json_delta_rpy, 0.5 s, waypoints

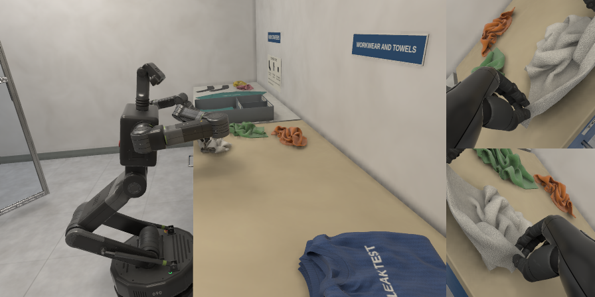R 357 93 882, 9 3 -100, 93 35 10, 1, tips 16 44 121, 20 61 125, 4 57 125, -13 53 122, -27 54 110. L 379 324 878, 9 -4 -100, -88 46 -10, 0, tips 15 -38 125, 21 -53 126, 5 -53 126, -12 -47 121, -28 -49 109. Base. Camera 175 -1475 1458, 17 91 -37, 98 -21 -6

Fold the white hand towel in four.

{"right": {"position": {"x": 0.3, "y": 0.0, "z": 4.1}, "rotation": {"roll": 0.2, "pitch": -0.3, "yaw": -0.7}, "grip": 0.00, "thumb": {"thumb_x": 3.7, "thumb_y": 24.8, "thumb_z": -13.0}, "index": {"index_x": -0.4, "index_y": -19.1, "index_z": -7.4}, "middle": {"middle_x": 0.8, "middle_y": -9.6, "middle_z": -4.3}, "ring": {"ring_x": 0.0, "ring_y": -0.1, "ring_z": 0.0}, "little": {"little_x": 0.1, "little_y": 0.0, "little_z": 0.0}}, "left": {"position": {"x": 0.6, "y": 0.1, "z": 4.0}, "rotation": {"roll": -0.5, "pitch": -0.1, "yaw": 0.2}, "thumb": {"thumb_x": 4.9, "thumb_y": -37.1, "thumb_z": -19.7}, "index": {"index_x": -1.7, "index_y": 21.0, "index_z": -10.0}, "middle": {"middle_x": -0.1, "middle_y": 10.8, "middle_z": -5.0}, "ring": {"ring_x": 0.0, "ring_y": 0.1, "ring_z": 0.0}, "little": {"little_x": 0.1, "little_y": 0.0, "little_z": 0.0}}, "base": {"forward": 0.0, "left": 0.1, "turn_left": 0.0}}
